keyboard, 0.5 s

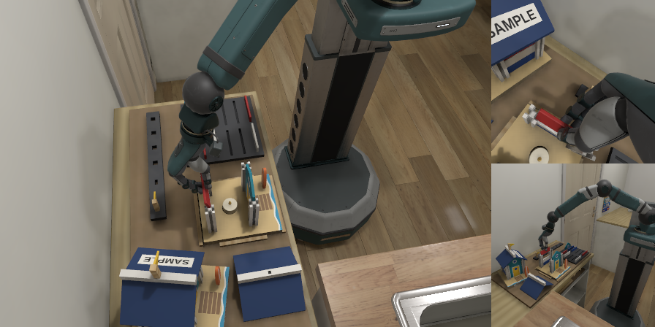R -91 726 425, 41 90 -15, -91 39 -14, 3, tips 16 37 124, 21 55 126, 4 55 125. Base. Camera 1741, 0 83 56, 100 -1 0

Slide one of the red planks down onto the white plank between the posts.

> d6 f4 w1 x3
